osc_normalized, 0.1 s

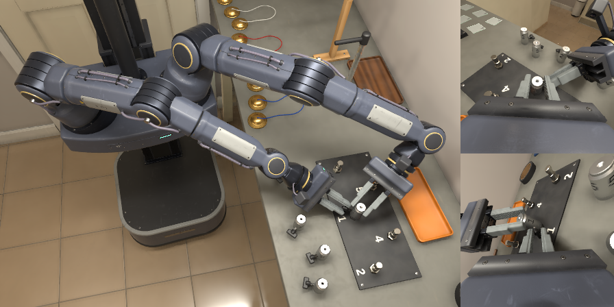R 529 468 41, 53 71 -45, 35 -67 -65, 16. L 553 502 73, 39 -73 -56, -88 -47 0, 27. Camera 813 110 976, -48 11 -87, 25 97 -2

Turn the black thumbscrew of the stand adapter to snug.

[0.000, 0.000, 0.000, 0.156, 0.207, -0.132, 0.71, 0.000, 0.000, 0.000, 0.000, 0.000, 0.000, 1.00]
